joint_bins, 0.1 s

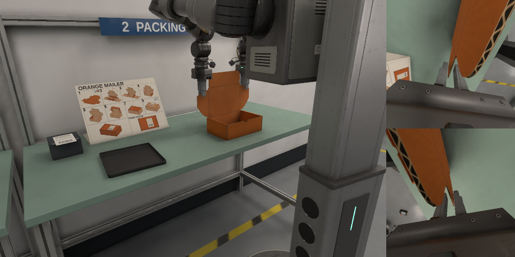R joints 103 10 -122 78 -64 19 -122, 594 -138 207, -2 0 -100, 98 19 -2, 16. L joints 104 16 -118 94 -65 12 -91, 540 145 207, -1 0 -100, -98 -19 1, 16. Torso joints 844. Base. Camera -543 632 434, 88 -35 -32, -38 -92 -3

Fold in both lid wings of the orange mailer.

128 128 128 128 128 128 128 0 128 128 128 128 128 128 128 0 128 128 128 128
